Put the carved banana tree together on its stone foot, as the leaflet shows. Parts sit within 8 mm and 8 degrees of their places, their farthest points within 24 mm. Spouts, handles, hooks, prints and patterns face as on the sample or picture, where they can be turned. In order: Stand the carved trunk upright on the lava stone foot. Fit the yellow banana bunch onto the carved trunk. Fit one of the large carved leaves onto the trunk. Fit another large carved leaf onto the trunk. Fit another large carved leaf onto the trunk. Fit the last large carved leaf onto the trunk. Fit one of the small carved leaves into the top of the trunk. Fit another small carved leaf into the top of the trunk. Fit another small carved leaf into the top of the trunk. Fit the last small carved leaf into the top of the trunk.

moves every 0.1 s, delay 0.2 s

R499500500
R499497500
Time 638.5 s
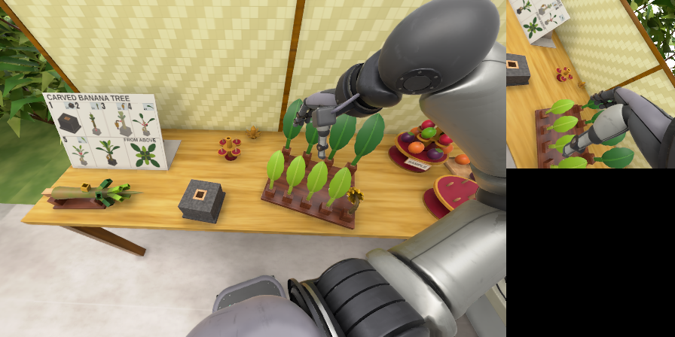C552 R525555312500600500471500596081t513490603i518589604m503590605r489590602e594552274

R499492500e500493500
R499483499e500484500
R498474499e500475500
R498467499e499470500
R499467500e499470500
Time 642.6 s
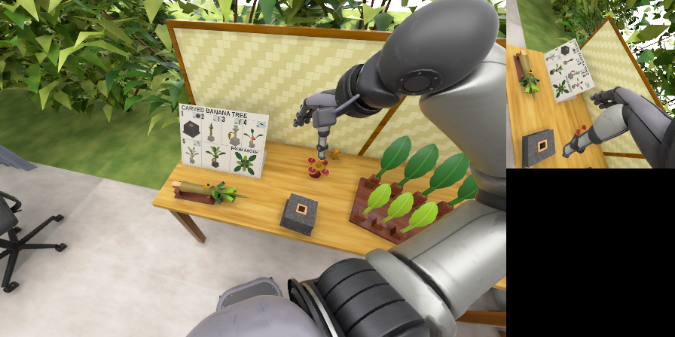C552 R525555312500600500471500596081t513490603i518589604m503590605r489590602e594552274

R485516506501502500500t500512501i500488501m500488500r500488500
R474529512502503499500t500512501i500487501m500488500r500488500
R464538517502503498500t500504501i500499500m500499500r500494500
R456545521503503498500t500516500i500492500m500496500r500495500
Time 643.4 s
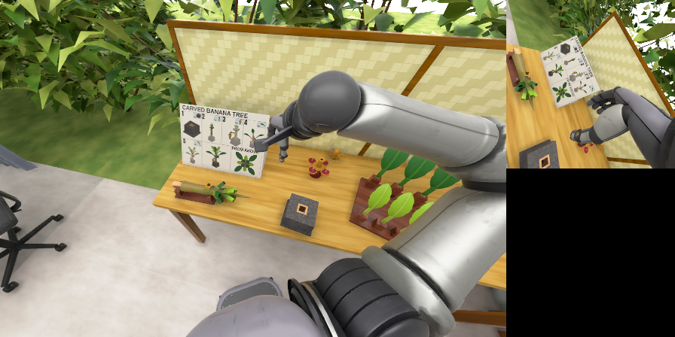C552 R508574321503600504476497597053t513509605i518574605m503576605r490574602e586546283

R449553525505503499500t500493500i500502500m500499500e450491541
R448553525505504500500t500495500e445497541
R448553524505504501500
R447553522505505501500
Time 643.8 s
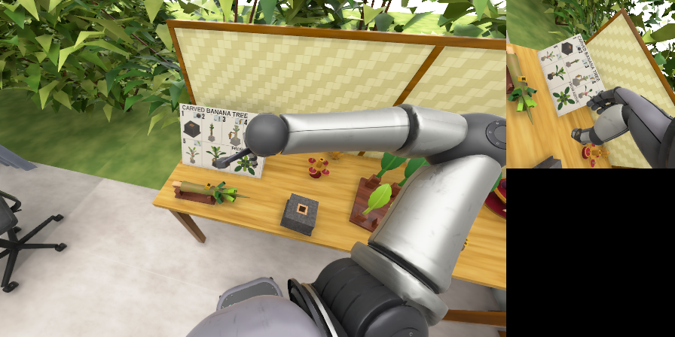C552 R495589328505599509479493598050t513509605i518571605m503573605r490574602e575542292

R447553521505506502500
R447553519505508502500
R446553518505509502500e430526526
R446553516505510502500
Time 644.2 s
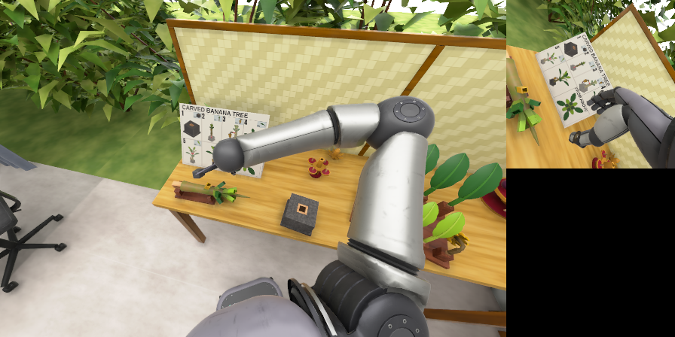C552 R476607336505599514486487598055t513506605i518573605m503573605r490574602e550543306

R445553514505511503500
R444553511506512503500
R444553509506513503500
R445554507506513502500e427549492
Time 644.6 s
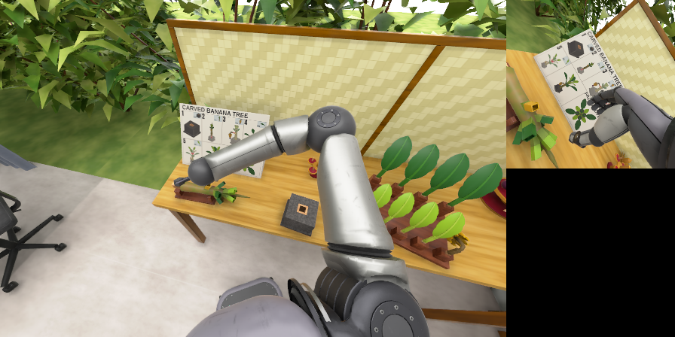C552 R459625341505598518497482598055t513506605i518573605m503573605r490574602e527554311

R447554507506513503500e431554485
R454553506505512503500
R463550506505510502500
R476541506504507501500
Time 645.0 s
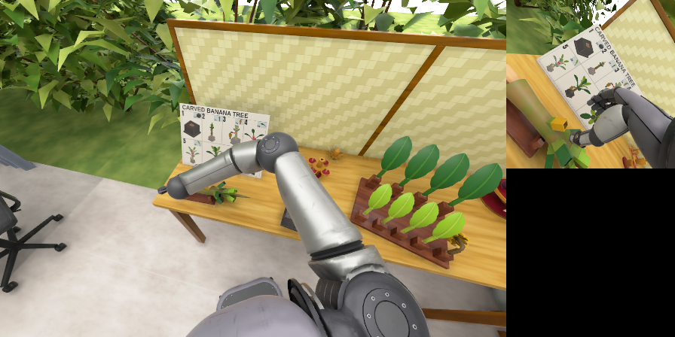C552 R443642343505597523511477597055t513506605i518573605m503573605r490574602e506569308

R486532505503505501500
R494519504
hold
hold
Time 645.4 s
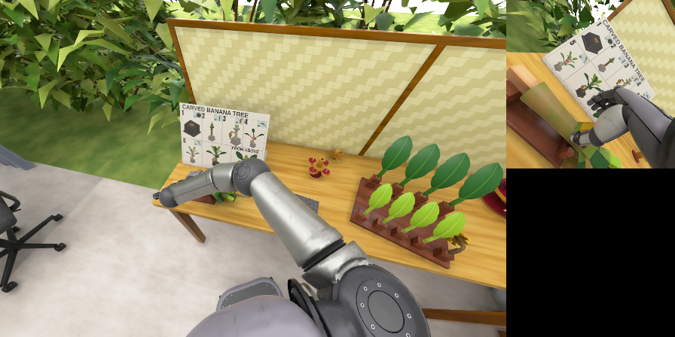C552 R436653345506596526518474595055t513506605i518573605m503573605r490574602e496580302

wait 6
R501499499
hold
hold
hold
R501509501
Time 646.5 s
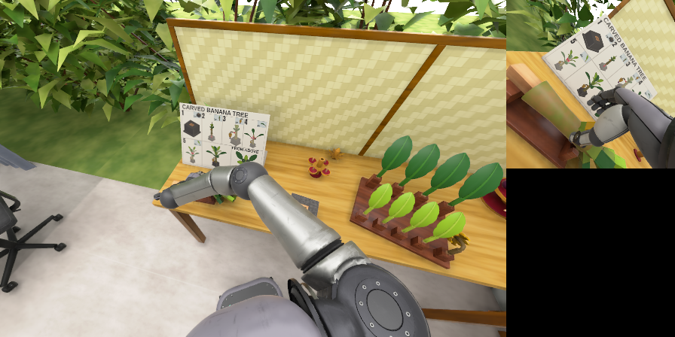C552 R436654346505596526518474595055t513506605i518573605m503573605r490574602e496580302

R502519503
R502530506e497525491
R503534507t500504500i500496500m500496500r500496500
R502532507i500495500m500495500r500495500
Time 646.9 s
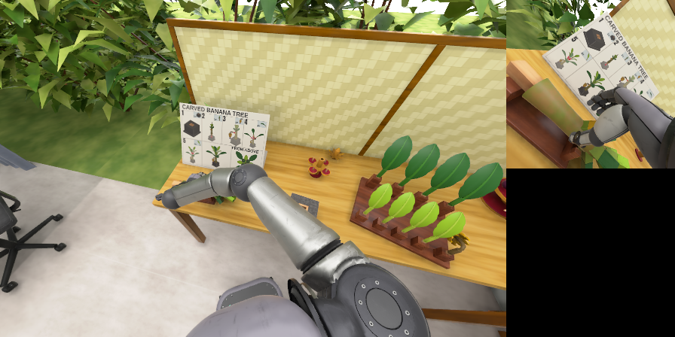C552 R437657346505596526519474595055t513506605i518573605m503573605r490574602e495582301

R502527506t500504500i500495500m500495500r500495500
R501517504t500504500i500495500m500495500r500495500
Rt500504500i500495500m500495500r500495500
R501503500t500504500i500495500m500495500r500495500
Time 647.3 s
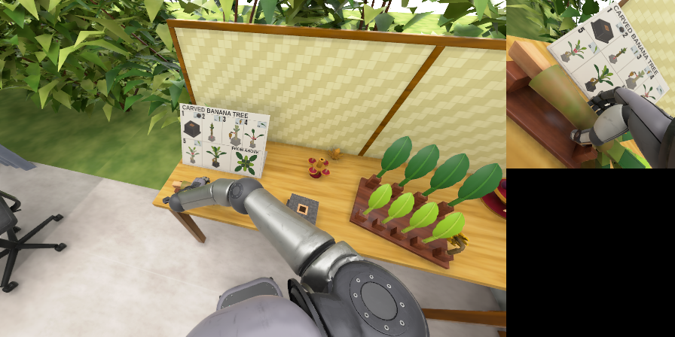C552 R437668349505596526519474595046t513509605i518568605m503568605r490569602e494591298

Rt500504500i500495500m500495500r500495500
Rt500504500i500495500m500495500r500495500
Rt500501500i500495500m500494500r500495500
Rt500507499i500496499m500498499r500499500
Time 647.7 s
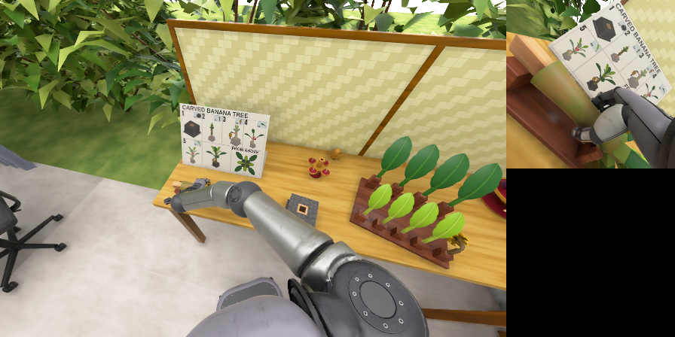C552 R438669349505596526518474595036t513513605i518562606m503562606r490563602e493593297

Rt501523494i500490497m500496498r500497499
Rt503536488i499483495m500492497r500495499
Rt503536486i499481494m500490496
Rt503533487i499478493m500487496r501493498
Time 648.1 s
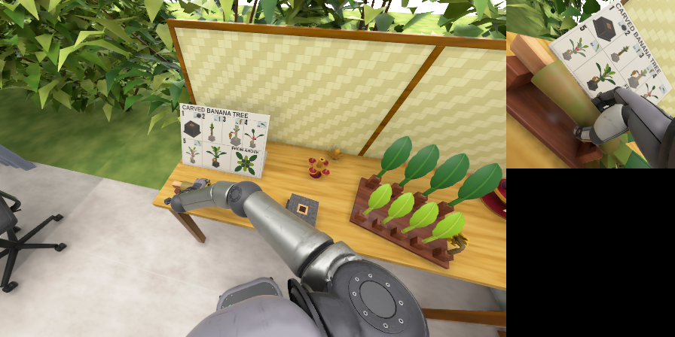C552 R438669349505596526518474595030t513518604i518560605m503560605r489561602e493593297

R500498499i500477493
R500493499
R500487499t502534486r500495499
R499480499
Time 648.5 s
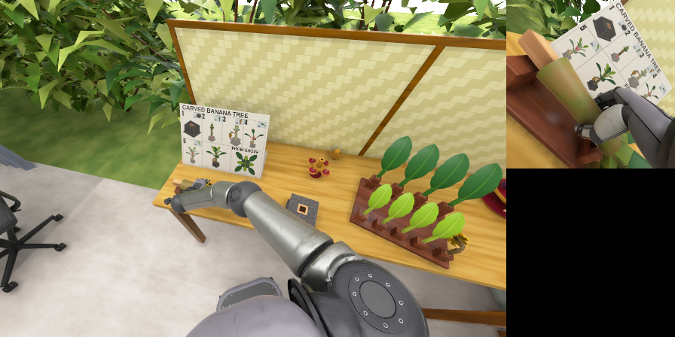C552 R438669349505596526518474595027t514519604i517559605m503559605r490560602e493593296

R500476499
R500472499
R500472499
R500472499e506482509
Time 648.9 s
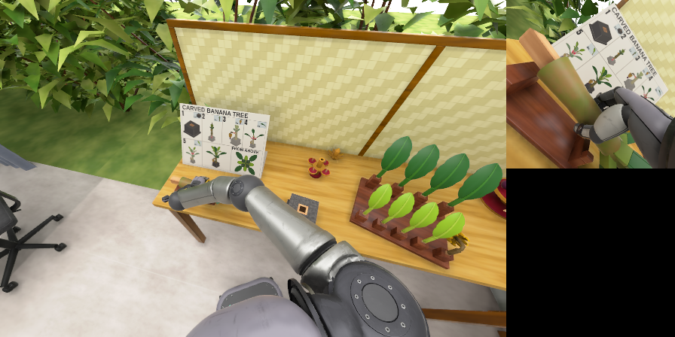C552 R437664349505596526518474595027t515519604i518559605m503559605r489559602e494589299

R500474499e507485508
R500481499t500534486m501489496
hold
hold
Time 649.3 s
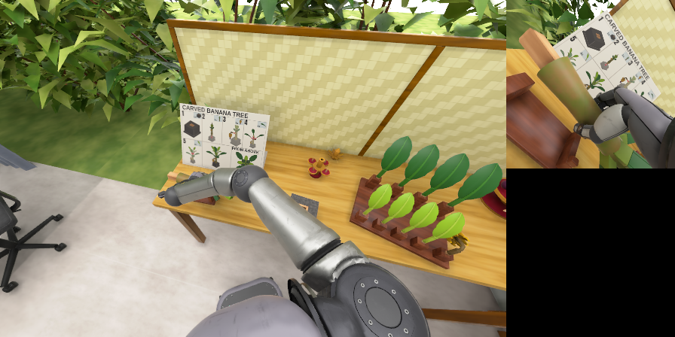C552 R438656349505596526519474595027t514519604i518559605m503559605r489559602e496583302

hold
hold
R502488499499499499500
R505477500499498498500
R515464501497494497500
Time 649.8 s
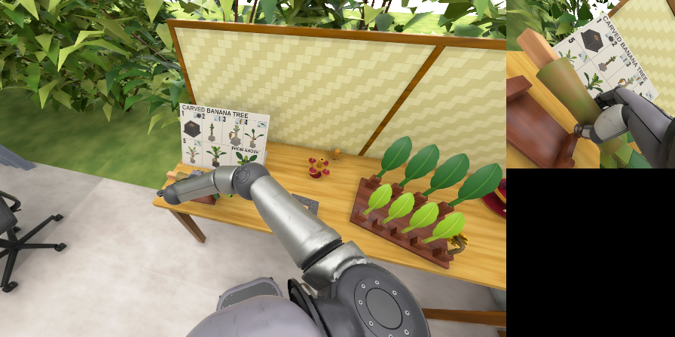C552 R438654349505596526518474595027t514519604i518559605m503559605r489560602e497582302

R525456502494490495500
R537453503492485493500e551455523
R546454503491482492500
R551458503491479491500
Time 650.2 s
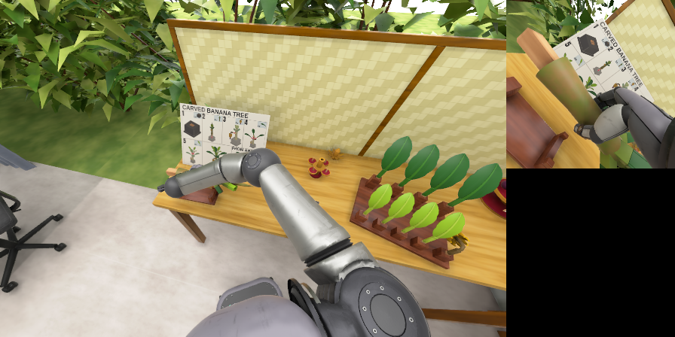C552 R444642350508597522509478597027t514519604i518559605m503559605r489560602e506570308

R553462502491478491500
R553466502493477491500
R552469501494476492500e568471497
R552471501497476493500e567478493
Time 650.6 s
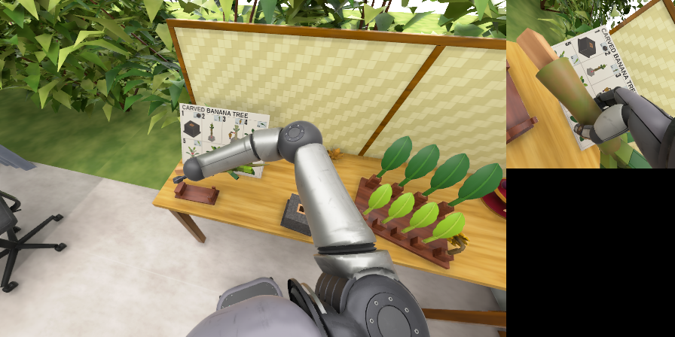C552 R458632351512598515487486598027t514519604i518559605m503559605r489560602e522560312

R552473500499476493500
R551475498501476494500
R549476497503475494500
R548479496505476494500t500533486r501494498
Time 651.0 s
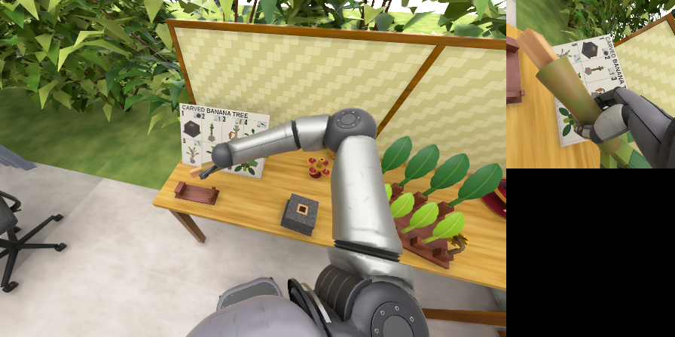C552 R477622352516597516458492590027t514519604i518559605m503559605r489560602e548550309

R547481495508476494500
R546484494510477494500
R545486493511478494500
R543488491513479494500
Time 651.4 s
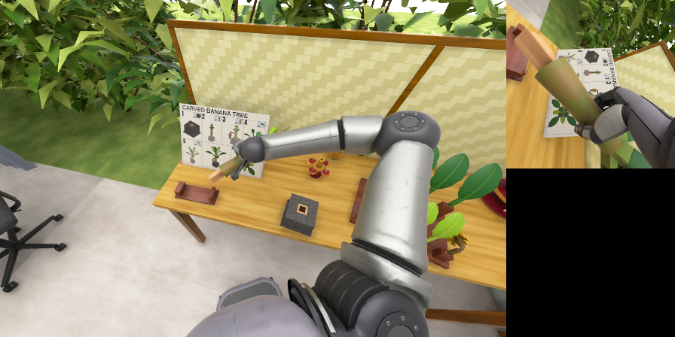C552 R493616352517595528435489575027t513519604i518558605m503559605r490560602e568548301

R542490490515480494500
R540493489516481493500
R539495489517482493500
R537496488518484492500
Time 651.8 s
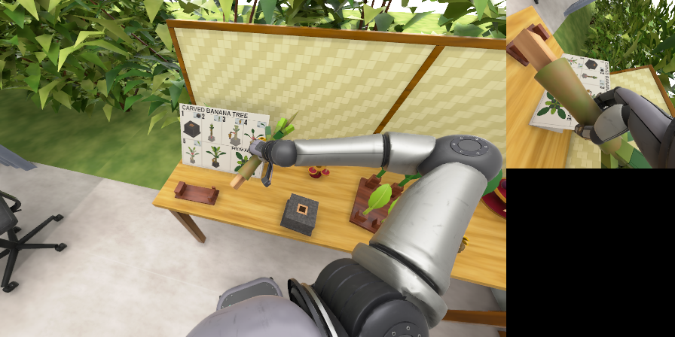C552 R505613350514589543421485559027t513519604i518558605m503559605r490560602e581552292

R535498486519485492500
R533499485520486492500
R531500484521486492500e522574436
R531501483521487491500e514565433
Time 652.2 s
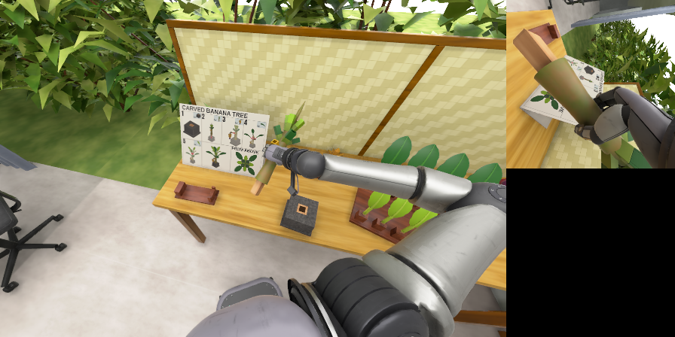C552 R518612347511576564409482538027t513519604i518558605m503559605r490560602e598570272

R531502481522488491500
R531502480522490491500
R530503479523491491500
R529503478523491490500
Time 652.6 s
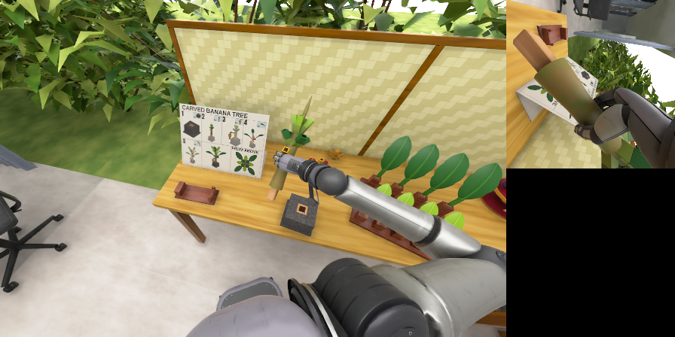C552 R528612342506559580404482521027t513519604i518558605m503559605r490560602e601589252

R527503478523492490500
R526504477523492490500
R524505476523492490500
R524508475523493491500e498473467
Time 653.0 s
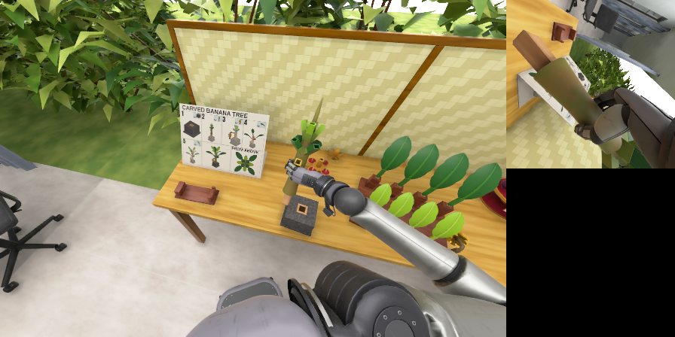C552 R537613336503537593401489507027t513519604i518558605m503559605r490560602e601587234

R523510475523493491500e497476476
R521513477522495492500e498481482
R518516480519496493500e499486493
R513519485514497495500e500494500
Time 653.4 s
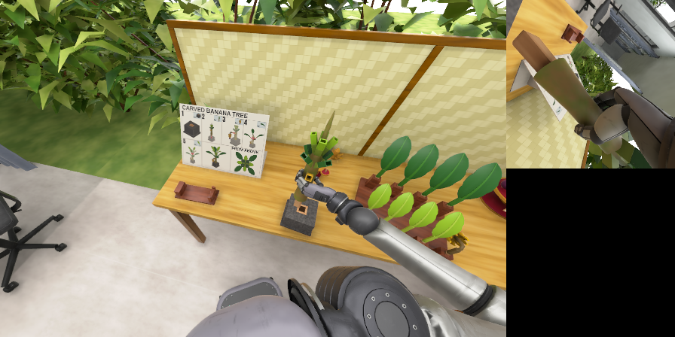C552 R543615329498515599400496499027t513519604i518558605m503559605r490560602e601581226

R508519490510498497500e501500504
R503514495e501503504
Re501501505
R499502499
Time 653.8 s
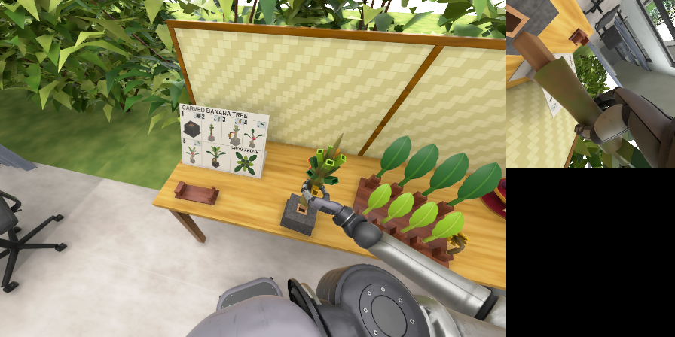C552 R548621324495499600400502495027t513519604i518558605m503559605r490560602e600579225

hold
hold
hold
hold
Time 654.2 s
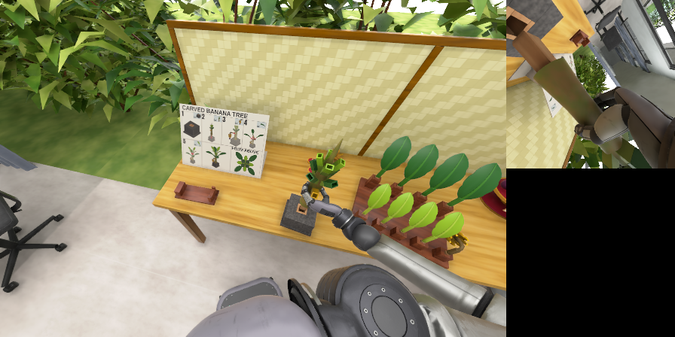C552 R548622324495498600400502495027t513519604i518558605m503559605r490560602e601579225

hold
hold
R498500501
hold
hold
R498499501t502533487i499479492r500495499
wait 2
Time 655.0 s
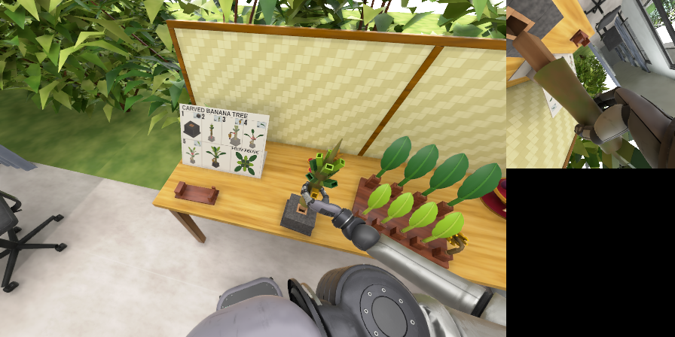C552 R548622324495498600400502495027t513519604i518558605m503559605r490560602e601579225

hold
R498503500499499499500
R498507500
R498510500
R498510501
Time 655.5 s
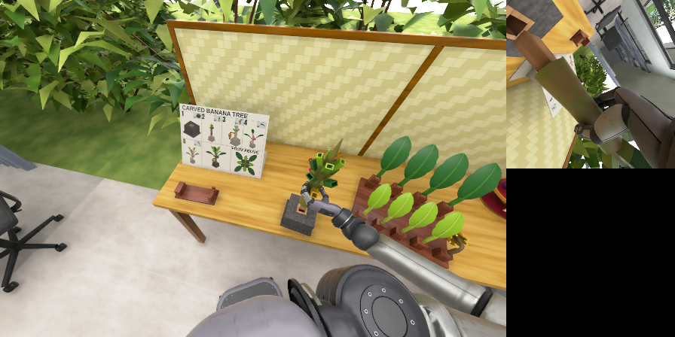C552 R548622324495499600400503495027t513519604i517558605m503559605r490560602e601579226

R499509500
R499507500
R499506500
R499505500
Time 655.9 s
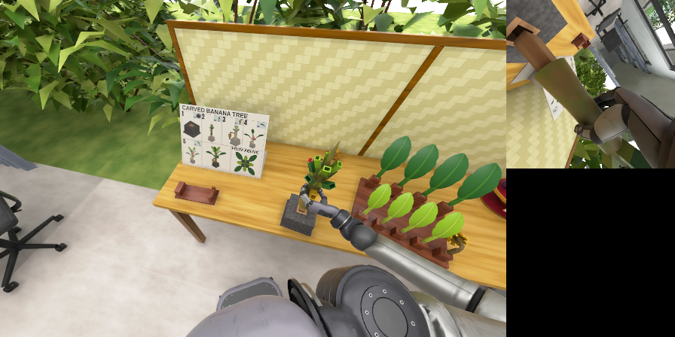C552 R547625324494499600400503494027t513519604i517558605m503559605r490560602e601580227

R498504500499500500500
hold
hold
hold
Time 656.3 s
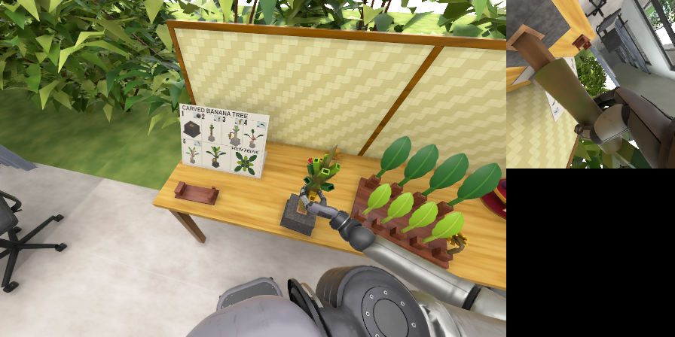C552 R547627324494499600400503494027t512519604i517558605m503559605r490560602e601581228

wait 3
R499503500499500500500
R500506500
R500510500
R500513500
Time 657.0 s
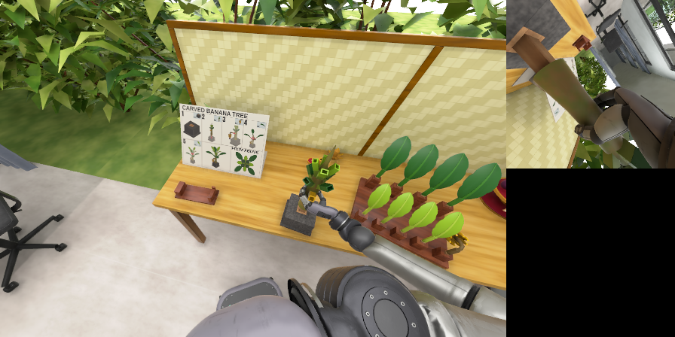C552 R547628324494500600400503494027t512519604i517558605m503559605r490560602e601581229

R500515500499500500500
R499516500
R499516500
R499517500
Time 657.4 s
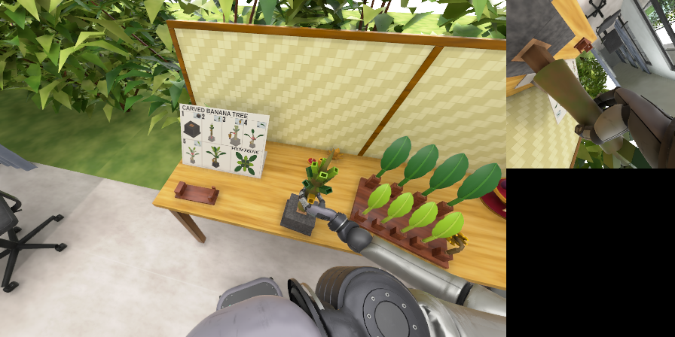C552 R548632324494500600400503494027t512519604i517558605m503559605r489560602e601583231

R500517500
R500517500e499510505
R499516500
R499515500499500500500
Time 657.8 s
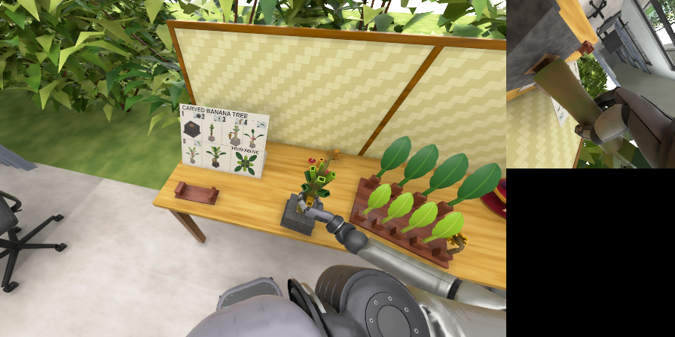C552 R548637324494501600400503494027t512519604i517558605m503559605r489560602e601585233

R499511500t504533487r500494499
hold
R500508499
Rt507534486i501480493r501495499
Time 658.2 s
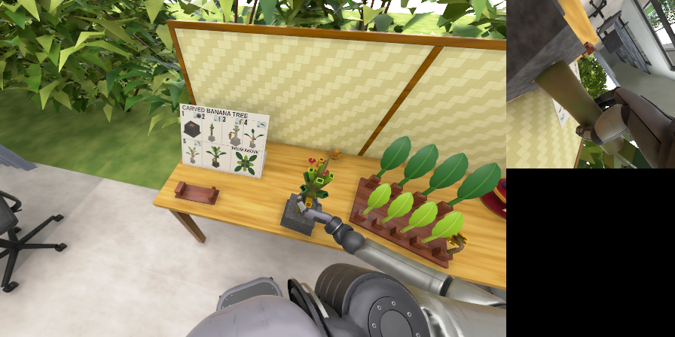C552 R548640325494500600400502494027t509519603i516558605m503559605r489560602e601587235

hold
hold
hold
R500504499t504518495i499489497m500495498r500497499
R500502499499501500500t501500500i499500500m500499500r499500500
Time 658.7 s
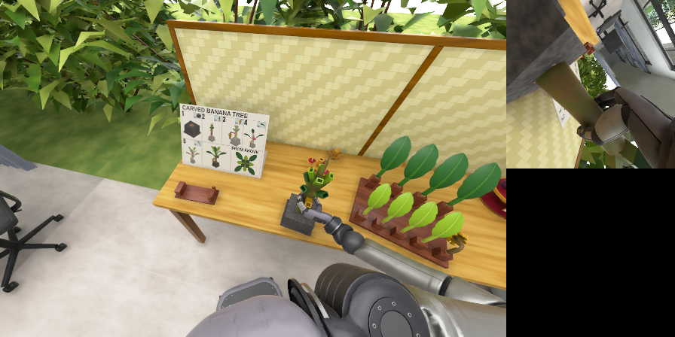C552 R548640325494500600400502494026t508520603i518558605m503559605r489560602e601587235

R500501499t500499500i500502500m500501500r500502500
R499499499t501498500i501503500m500503500r500503500
R499497499t501497500i501503500m500504500r501504500
R498497498t502492500i500507500m500508500r500507500
R497498489t503488501i500511500m500512500r500511500
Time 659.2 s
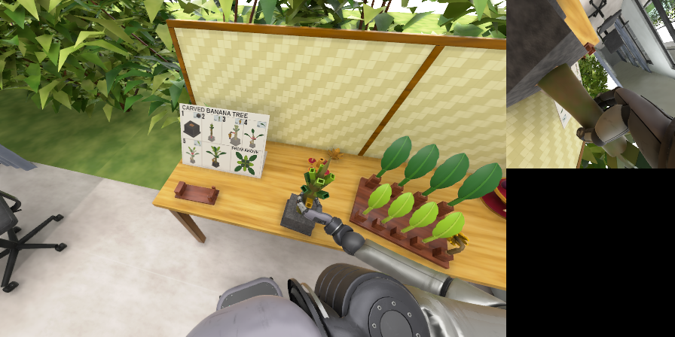C552 R548641324495501600400502495032t507517603i517561605m503561605r489562602e601587233

R496499479t503491501m501509500r500509500
R496499467t503495501i500506500
R495499460t502508500i500495500m501495500r501495500
R495499454t502513500i500488500m500488500r500488500e497482477
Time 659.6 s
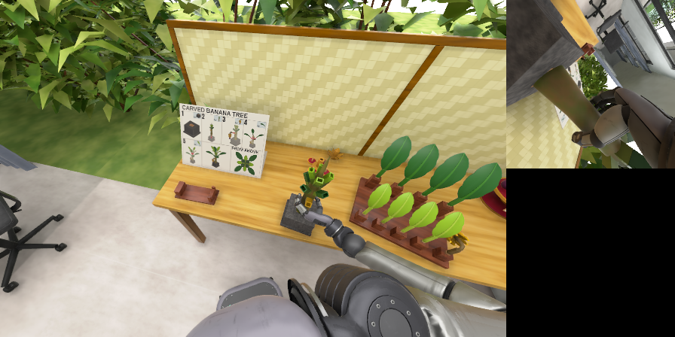C552 R547640321495501600400502495052t510507604i518571605m503572605r489572602e601587232

R496500450500501501500t501512500i500488500m500488500r500488500e497479477
R504502444498502502500t501508499i500496499m500498499r500494500e498472483
R514505439496504504500t500501500i500498500m500497500r500497500e498469486
R525506436493506505500t500505499i500496500m500497500r500498500
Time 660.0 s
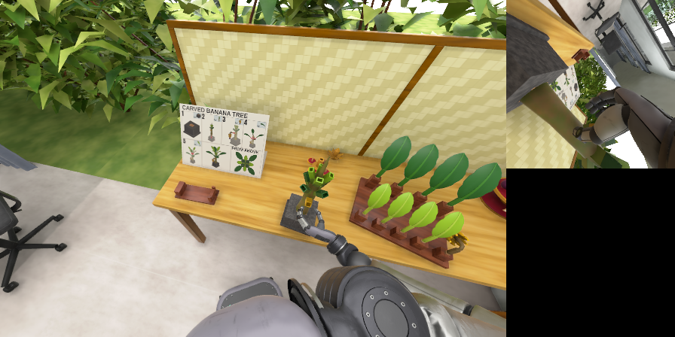C552 R546640306495501600400501495031t513517604i518561605m504561605r489562602e600580222

R534506437491507506500t501517496i500488498m500493499e499464497
R536505443490508506500t500503500i500498500m500499500
R534503450490508506500t500495501i500503500
R527502461492506505500i500506501e499480502
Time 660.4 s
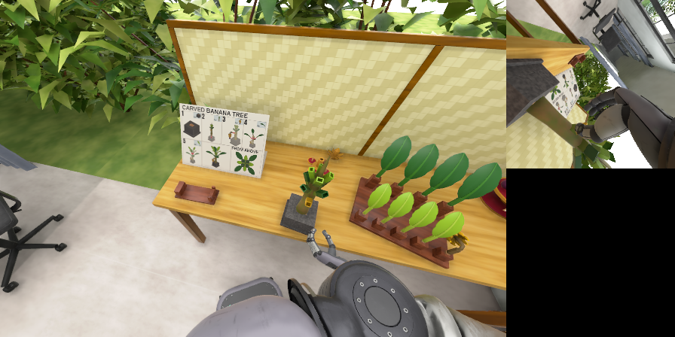C552 R555642286501509600400496501015t513528602i518554604m504558605r489560602e599568220

R520501470494505504500e501487507
R511501482e502494508
R505501492498502501500e502497506
hold
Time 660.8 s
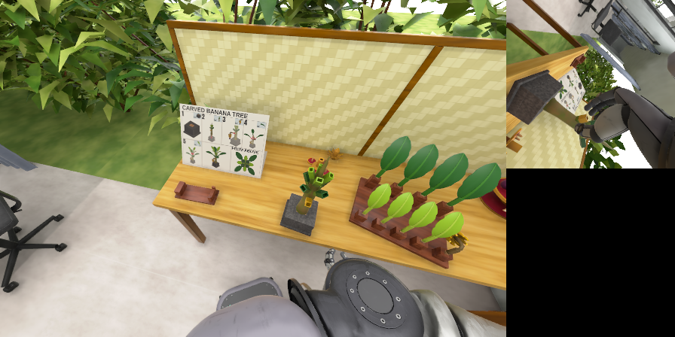C552 R563643274506517598401491508027t513520604i518559605m504559605r489560602e599563220

hold
hold
hold
B499497501
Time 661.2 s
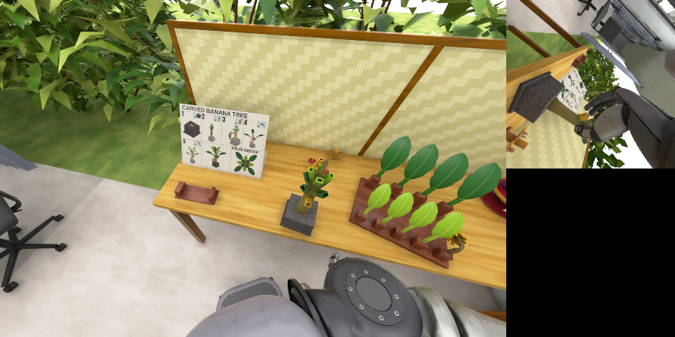C552 R565644272508519598401490510027t513519604i518559605m504559605r489560602e599563222

B496490503
B492481506
B489470509
R502500500 B485460512
B482452515
